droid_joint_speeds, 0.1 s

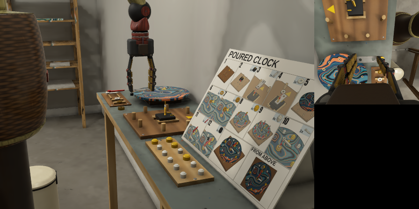R joints -17 39 34 89 1 17 106, 542 161 97, 0 1 -100, -100 1 0, 67. Torso joints 472. Base. Camera 200 -1029 369, 31 91 -27, 95 -32 -1

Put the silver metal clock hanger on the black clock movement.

[0.43, -0.04, -0.01, 0.00, 0.00, 0.05, -0.43, 0.56, 0.000, 0.000, 0.000, 0.00]
